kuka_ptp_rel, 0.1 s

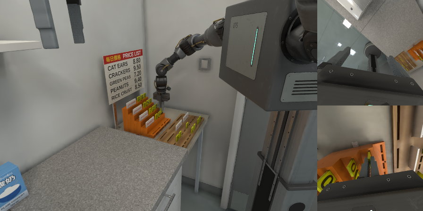R joints 54 73 -95 75 -49 0 -149, 358 -639 901, 0 0 -100, -88 48 0, 5. L joints 140 13 -133 79 -75 52 144, 563 220 1422, 0 0 -100, 0 -100 0, 110. Torso joints 936. Base. Camera 405 584 1435, -2 -92 -38, -100 3 -2

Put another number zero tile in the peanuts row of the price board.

R: PTP_REL {A1 -0.25, A2 -0.27, A3 -0.05, A4 -0.42, A5 0.29, A6 0.13, A7 -0.09}
R: GRIP(0.0)
